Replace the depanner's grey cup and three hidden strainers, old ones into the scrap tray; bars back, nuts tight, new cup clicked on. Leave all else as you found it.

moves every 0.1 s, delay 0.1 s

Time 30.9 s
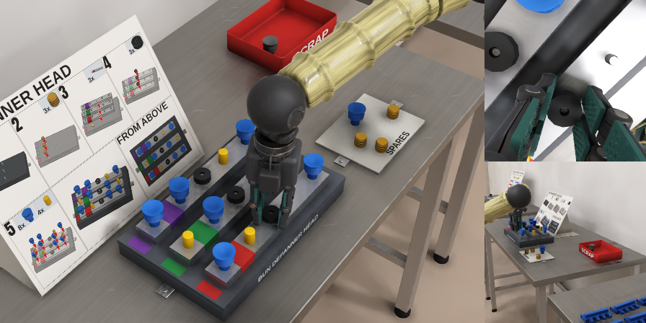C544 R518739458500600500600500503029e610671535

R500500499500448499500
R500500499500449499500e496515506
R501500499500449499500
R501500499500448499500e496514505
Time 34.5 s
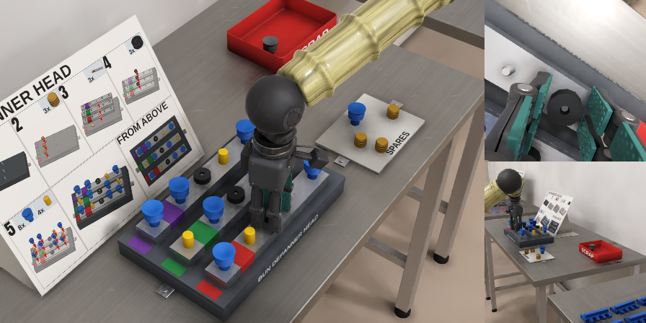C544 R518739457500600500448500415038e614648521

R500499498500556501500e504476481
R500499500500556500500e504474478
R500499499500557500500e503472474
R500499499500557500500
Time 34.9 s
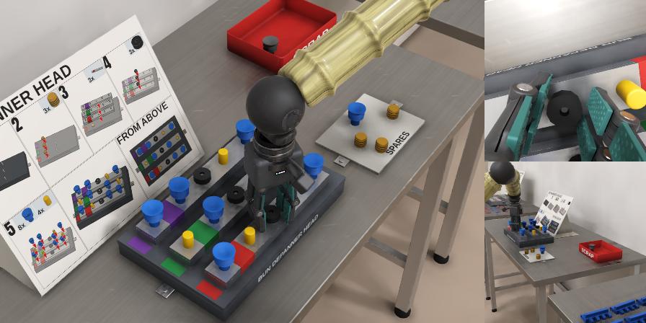C544 R517739457500600500400500493038e616637512

R500499500500542500500e502479477
R500499500500519500479
hold
hold
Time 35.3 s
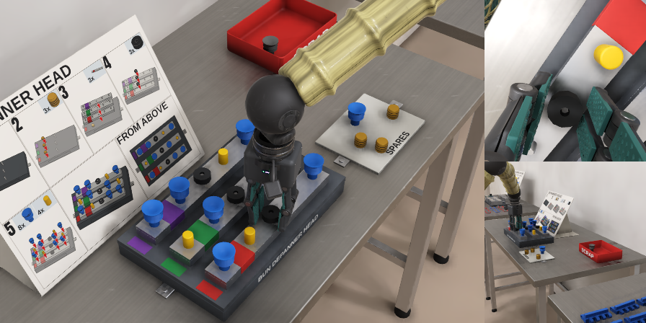C544 R517738457500600500405500531038e617631505

hold
hold
hold
hold
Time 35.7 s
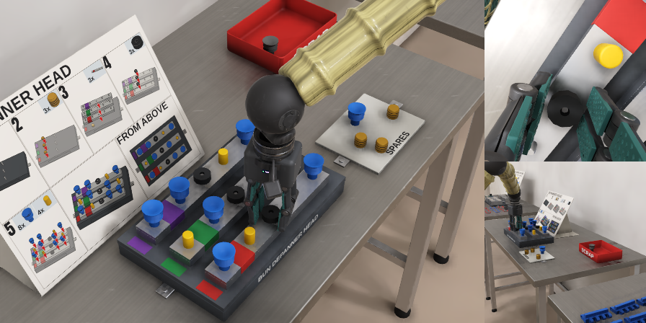C544 R518738457500600500405500531029e617631506

hold
hold
R500500499500485500500
R500500499500462500500e498520522
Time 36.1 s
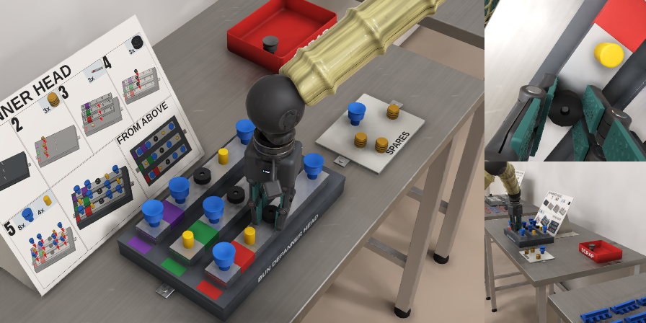C544 R518738457500600500403500523027e617632507

R500500499500448500500e497529529
R500500499500443500500e496530529
R499500499500442500500
R499500499500443500500e496528523
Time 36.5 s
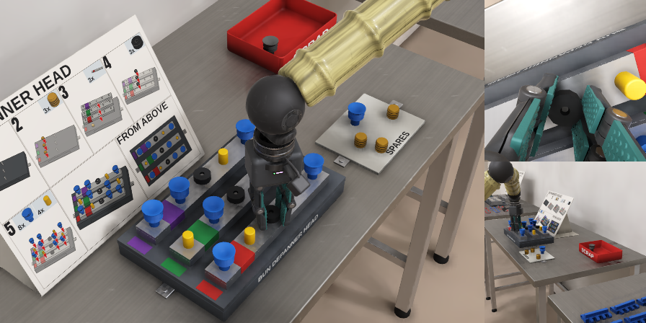C544 R518738457500600500417500445027e615643518

R499500499500443500500
R499500499499444499500e495526519
R499500499500445500500
R499500499500445500500e496523515
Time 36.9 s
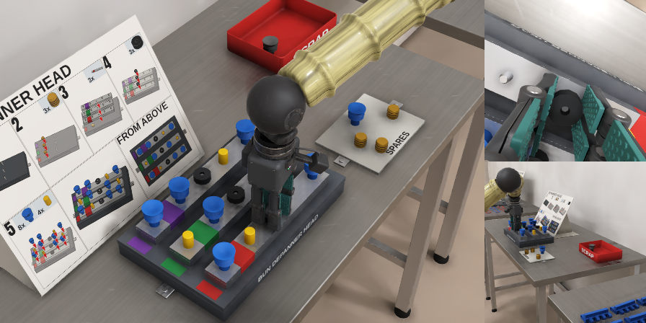C544 R518738457500600500484500401027e613654526

R499500499500445500500
R499500499500445500500e496521513
R499500499500445500500
R499500499500445500500e495520510
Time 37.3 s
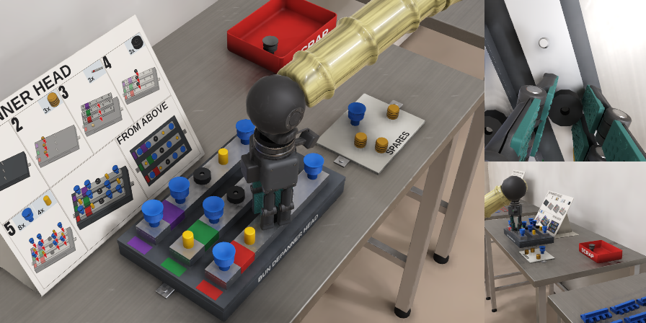C544 R518738457500600500561500421027e612662531

R499500499500445500500
R499500499500445499500e495519509
R500500499500446499500
R500500499499447499500e496517507
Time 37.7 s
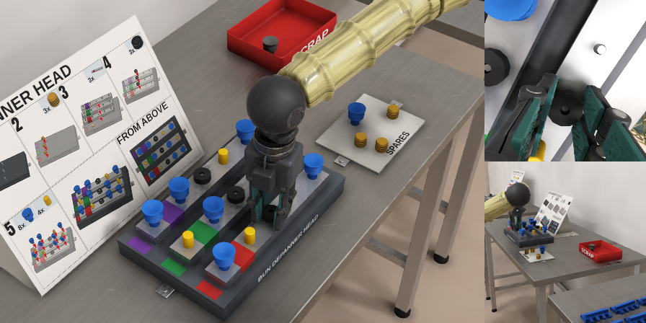C544 R518738457500600501598500480027e610670534

R500500499499447499500
R500500499500448499500e496516507
R500500499500448499500
R500500500500448499500e496514505
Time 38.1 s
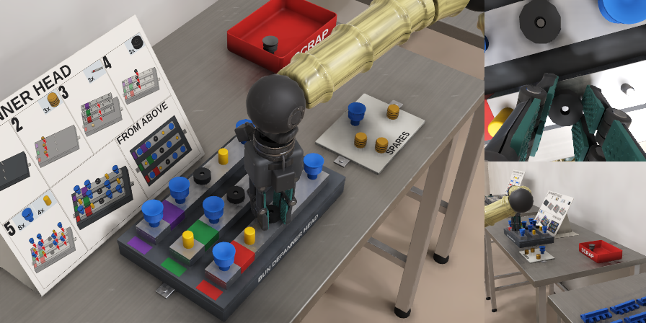C544 R518738457500600500583500555027e608676537

R500500500500448499500
R500500500500448499500e496513504
R500500500500448499500
R500500500500456499500e496511503
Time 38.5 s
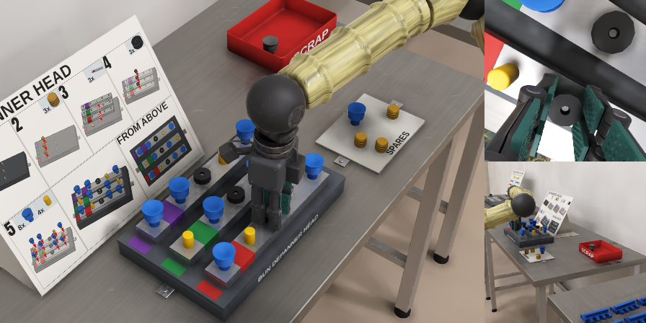C544 R517738457500600500511500599027e607682539

R500500500500476500500
hold
hold
R500500500500500500511
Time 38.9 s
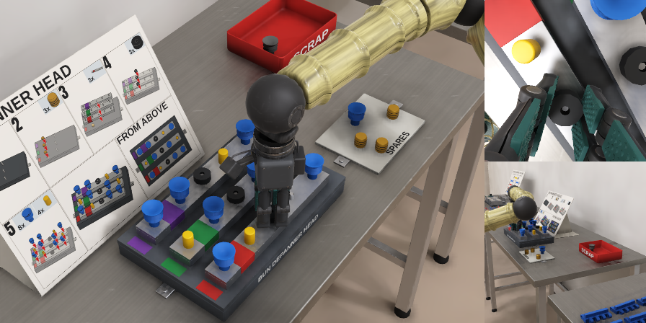C544 R517738457500600500489500599027e607683539

hold
hold
hold
R500500499500502500500
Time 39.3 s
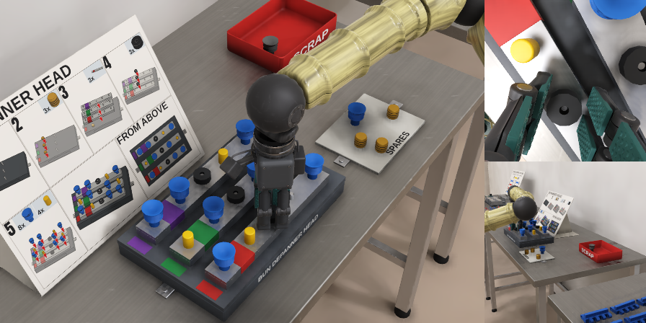C544 R518738457500600500489500599038e607683539

R500500499500518500500
R500500499500538500500e501492497
R500499499500549500500
R500499500500551500500e503488496
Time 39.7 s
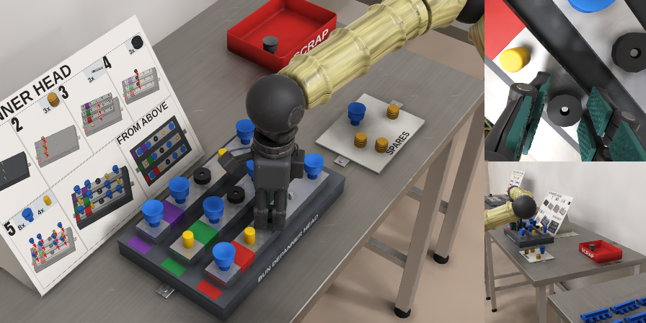C544 R518738457500600500527500596038e607680538

R500499500500552500500
R500500500500552500500e503487495
R500500499500551500500
R500500499500552500500e503487495
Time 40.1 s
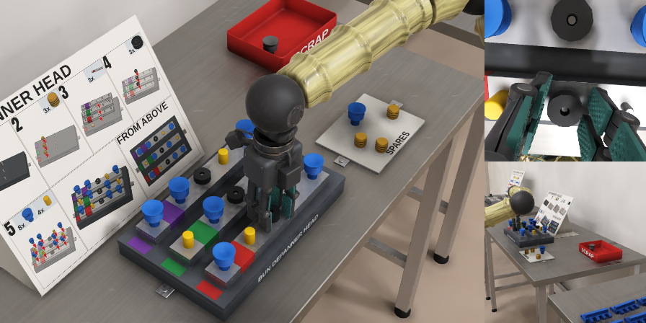C544 R517738457500600499586500550038e609674536

R500499499501552500500
R500499500500552500500e503486494
R500499500500553500500
R500500500500554500500e504485493
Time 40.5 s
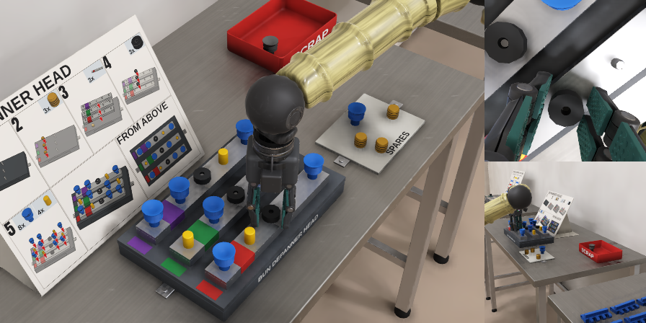C544 R517738457500600500594500465038e611668533

R500499499500555500500
R500499499500554500500e504484492
R500499499501554500500
R500500500500554500500e503482490
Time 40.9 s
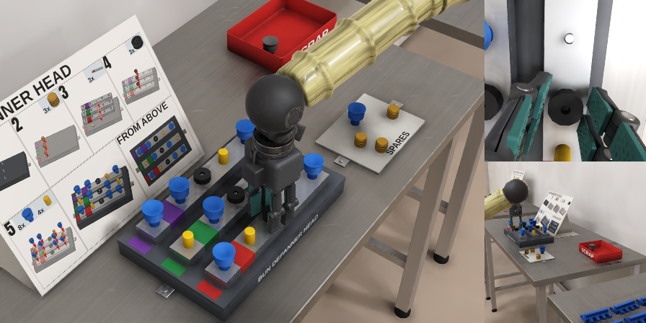C544 R517738457500600500538500408038e612660529

R500499499500554500500
R500500499500554500500e504481488
R500499499500554500500
R500499500500554500500e504479485
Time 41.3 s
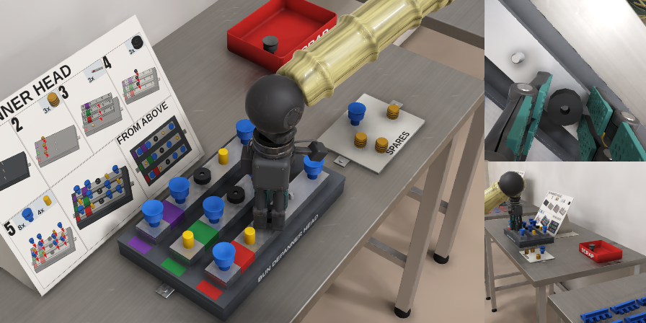C544 R517738457500600500469500405038e614651524

R500499500500554500500
R500500499500555500500e504476481
R500500499501556500500e503475479
R501499499501556500500
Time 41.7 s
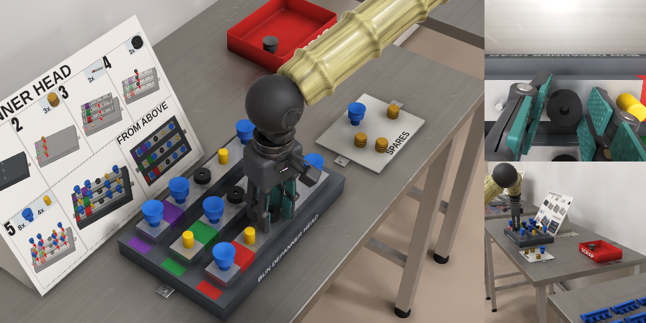C544 R517738457500600500409500458038e615641516

R500499499500557500500e504472473
R500499499500546500500
R500500500500524500500
R500500500500507500479
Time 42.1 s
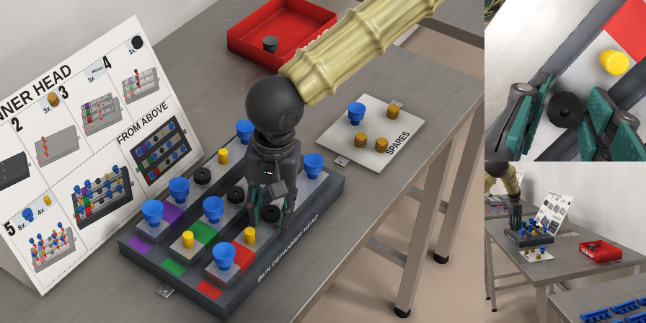C544 R518738457500600500404500529038e616631506

hold
hold
hold
R500499499500489500500e500507509
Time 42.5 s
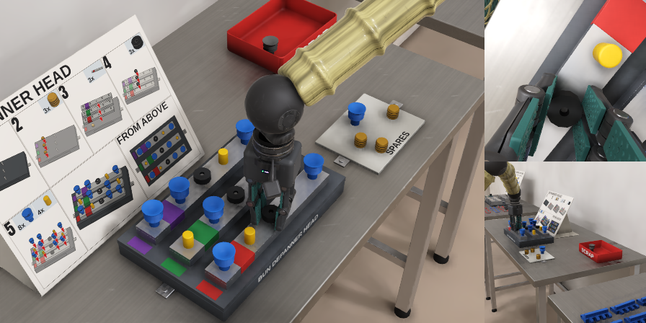C544 R517738457500600500405500531029e616631506

R500499500500466500500
R500499500500449500500e498527527
R500499500500444500500
R500499500500444500500e497529526
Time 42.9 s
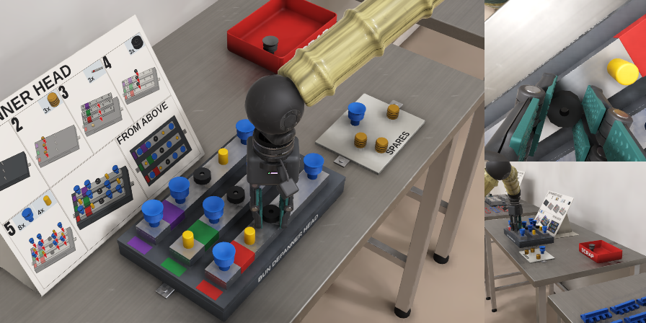C544 R518738457500600500405500468029e615641515

R500499500500444500500
R499499500499445500500e496526521
R499499500500445500500
R499499500500446500500e495524516
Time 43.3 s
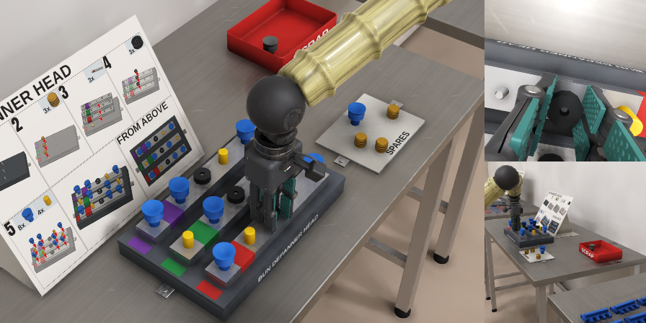C544 R518738457500600500460500409029e614651524

R499500500500446500500
R499500500500445500500e495522513
R499500500500445500500
R498500500500446500500e495520511
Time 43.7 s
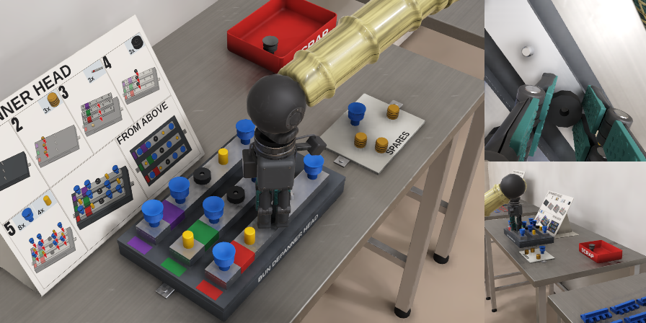C544 R518738457500600500529500404029e612660530

R498500499500446500500
R499500499500445500500e495519509
R499500499500445500500
R499500499500445500500e495518508
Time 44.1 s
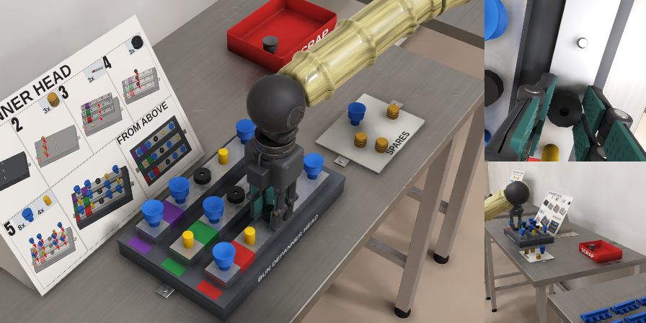C544 R518738457500600500590500456029e611668533

R499500499500447500500
R499500499499447499500e496517507
R499500498500448500500
R500500498500448500500e495515505
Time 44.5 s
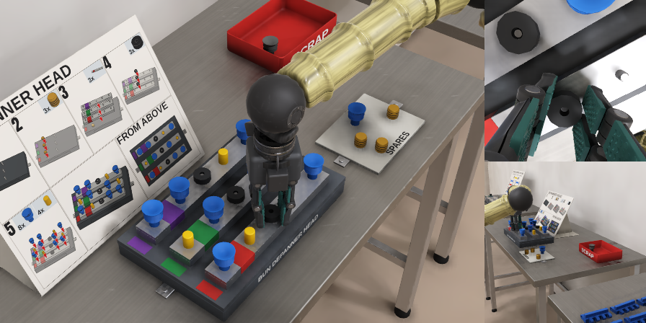C544 R518738458500600500594500533029e609674536

R500500499500448499500
R500500499500448499500e495515504
R500500499500448499500
R501500499500448499500e495513503
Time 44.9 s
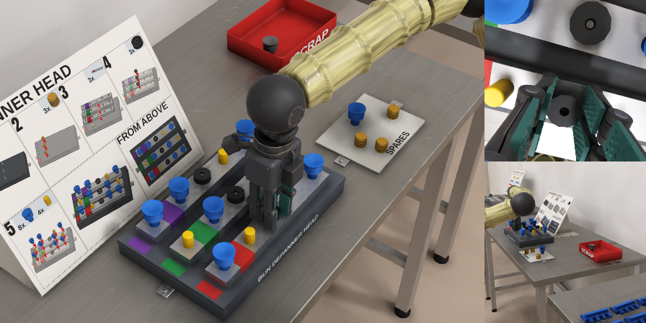C544 R517738457499600500544500590029e607681538

R501500499500452499500
R501500499500470499500
R501500499500489499500
hold
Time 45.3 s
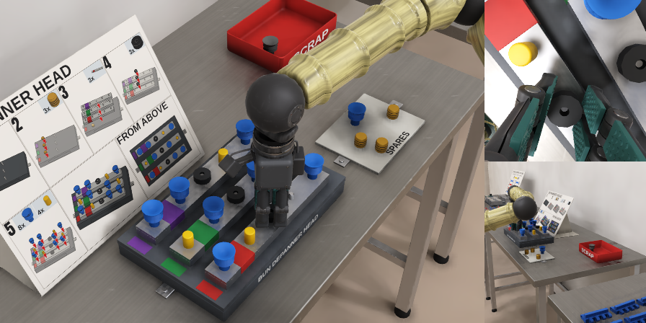C544 R517738457500600500490500600029e607683539

hold
R501500500501500500510
R501500500500500500509
R501500500500501499500
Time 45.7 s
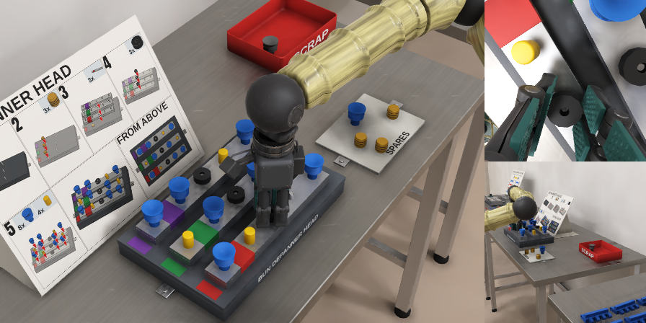C544 R517738457499600500489500599035e607683539

hold
R500500499500504500500
R500499499500521500500e500498499
R500499499500541500500
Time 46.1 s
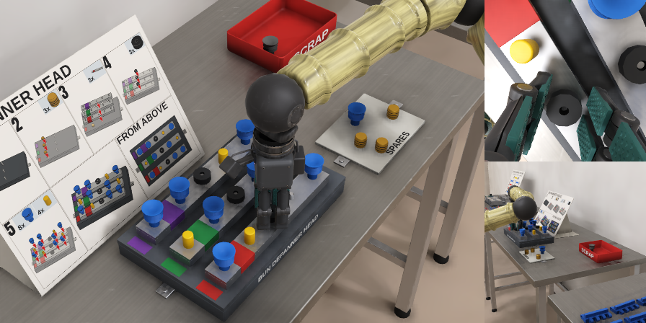C544 R518738457500600500503500600038e607683539

R500500499500550500500e502489496
R500499499501552500500
R500500500500552500500e503488496
R500499500500552500500
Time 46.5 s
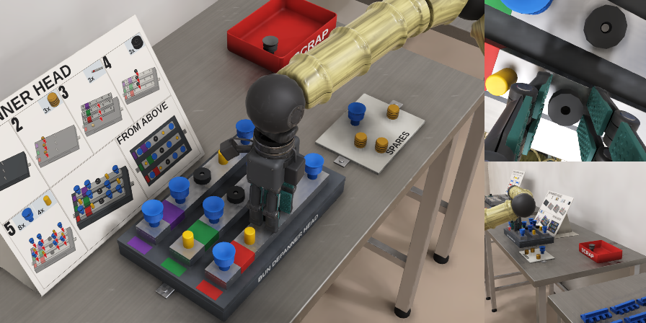C544 R517738457500600500564500576038e608677537

R500500500500551500500e504488496
R500499499500551501500
R500500499500551500500e503486494
R500499499500553500500e503486494
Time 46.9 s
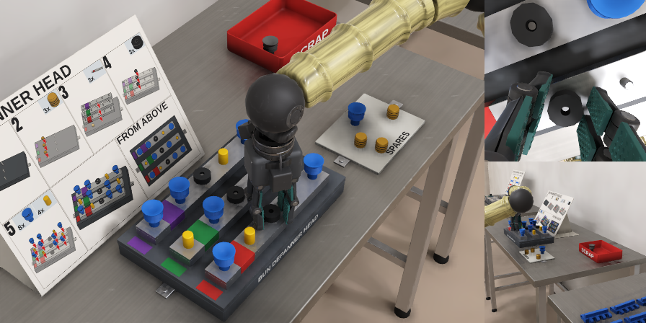C544 R518738457500600500600500500038e610671535

R500499500500554500500
R500500500500554500500e504484493
R500499499500554500500
R500499499500554500500e503483491
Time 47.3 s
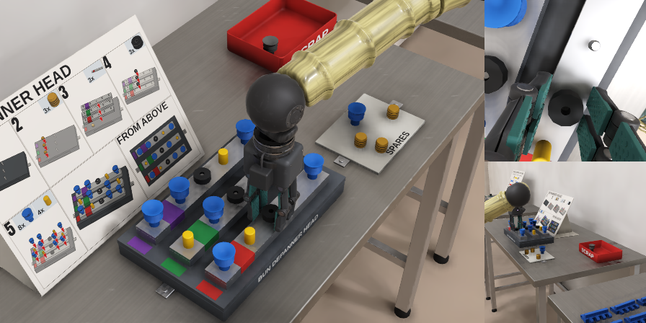C544 R518738457500600500576500435038e612664532

R500499499501554500500
R500500500500554500500e503482489
R500500499500554500500e504482490
R500500500500554500500
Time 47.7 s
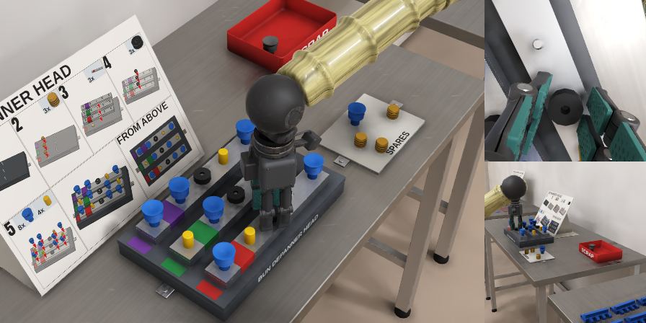C544 R518738457500600500505500400038e613656527

R500499500500554500500e504479486
R500498499500554500500
R500499499500554500500e504477483
R500500499500555500500e504477482
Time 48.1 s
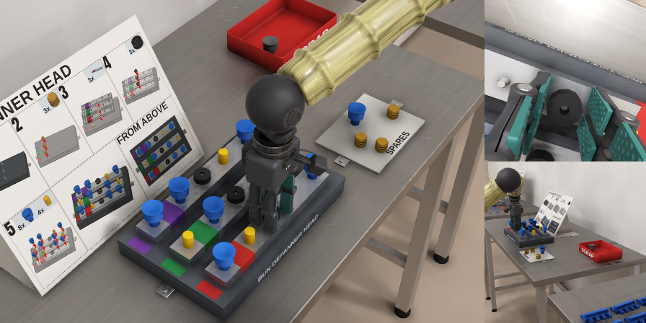C544 R517738457500600500431500428038e615646520

R500500499500556500500e503475479
R500499500500557500500e503473475
R500499499501556500500e503472473
R500499499501542500500
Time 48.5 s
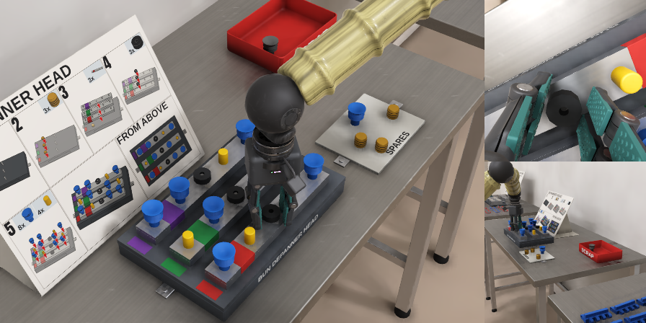C544 R518738457500600500401500514038e616635510

R500499500500519500479
hold
R500500501500500500500
hold
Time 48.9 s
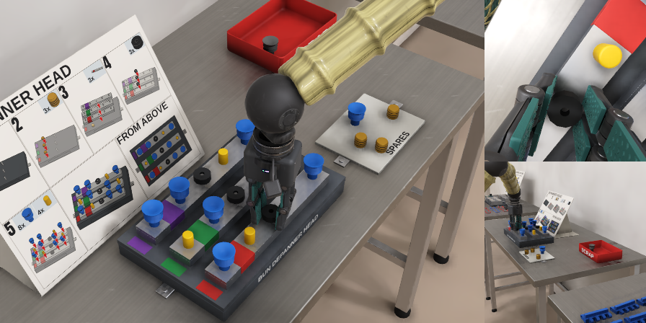C544 R518738457500600500405500531027e616632507

R500500499
R500500499500485500500e499509509
R500500499500462500500
R500500499500447500500e497527527
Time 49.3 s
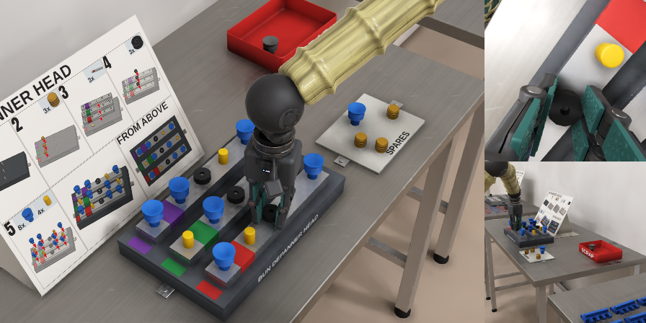C544 R518738457500600500401500515027e616636511

R500500499500443500500
R500500499499443500500e496529525
R499500499499444500500e496529523
R499500499499445500500e496527520
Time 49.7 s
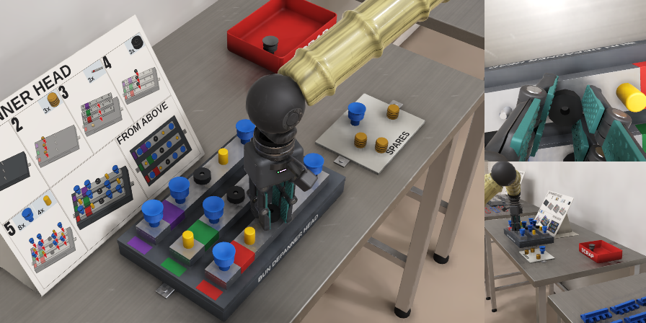C544 R518738457500600500422500437027e615647521

R499500499500445500500e495525518
R499500499500445500500
R499500499500445500500e495522514
R499500499500445500500
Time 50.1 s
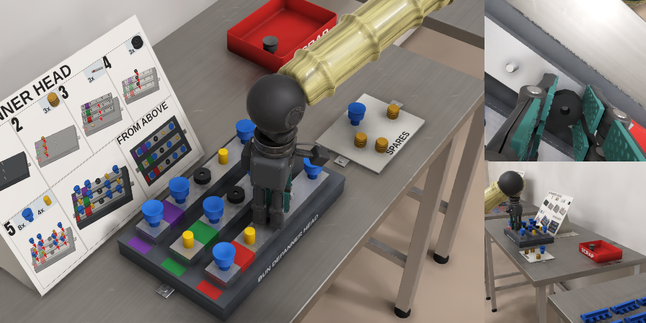C544 R518738457500600500502500400027e613657528

R499500500500445500500e495521511
R499500499500445500500
R499500499500445500500e495520510
R499500499500445500500
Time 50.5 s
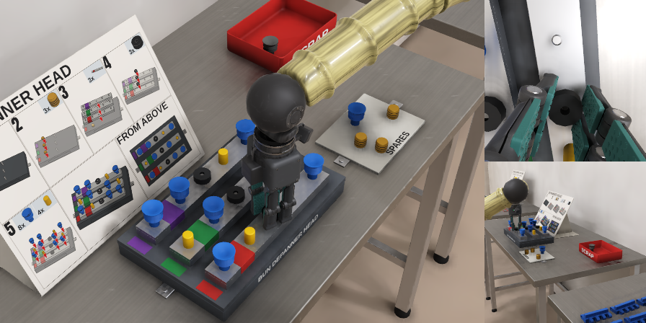C544 R518738457500600500574500433027e611665532

R499500499500445499500e494519508
R500500499500445500500
R500500499499446500500e496517507
R500500499500447499500
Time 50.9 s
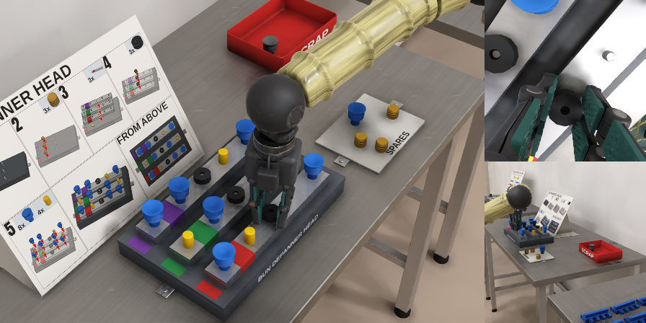C544 R518738457500600500600500507027e609672535

R500500499500447500500e496516506
R500500499500448499500
R500500500500448499500e496515505
R500500500500448499500
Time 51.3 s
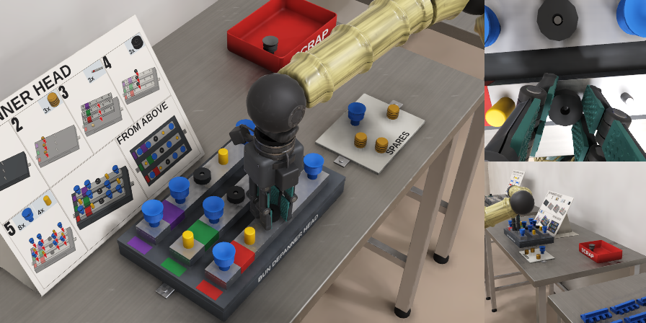C544 R518738457500600500565500576027e608678537

R500500500500448499500e496514504
R500500500500449499500
R500500500500455499500e496511503
R500501500500474500500
